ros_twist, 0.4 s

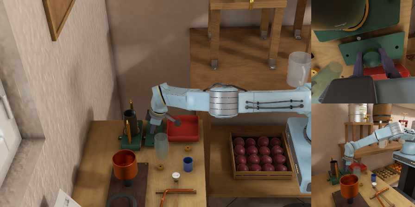R 725 -112 42, 27 0 -96, 1 -100 0, 34. Camera 544 1181 1224, 10 -78 -62, -100 -7 -6

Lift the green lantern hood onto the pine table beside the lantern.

twist: {linear: {x: 0.001, y: 0.002, z: -0.014}, angular: {x: 0.00, y: 0.00, z: 0.00}}
gripper: {position: 0.046}
